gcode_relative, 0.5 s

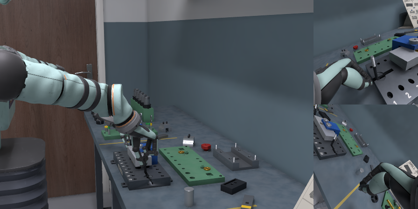R 427 -325 155, 0 0 -100, 96 26 0, 0, tips 12 32 105, 16 41 105, 6 37 60. L 484 162 42, 0 -50 -87, -100 0 0, 0, tips 12 -33 105, 14 -42 105, 6 -37 58. Base. Camera 206 -1239 500, 26 94 -20, 96 -27 -1

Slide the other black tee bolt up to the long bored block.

T1 M100 (thumb) 0.8 1.1 -0.1
T2 G91 G1 X0.5 Y-5.9 Z1.5
T2 M100 (thumb) 0.7 -1.1 -1.0
T2 M100 (middle) 0.0 0.0 -1.1
